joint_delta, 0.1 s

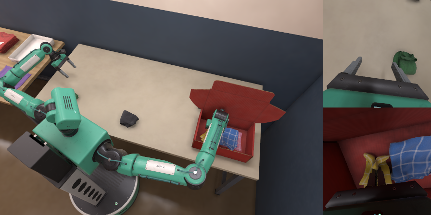R joints 113 73 -115 82 97 -88 -8, 569 -598 851, 0 0 -100, 26 -97 0, 4. L joints 110 97 -91 113 121 -91 -53, 415 465 949, 12 -49 -87, -96 -26 1, 90. Torso joints 463. Base. Camera -82 -613 2019, 46 28 -84, 53 -85 1

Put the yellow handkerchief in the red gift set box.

R498500500502500502502496 B500500500
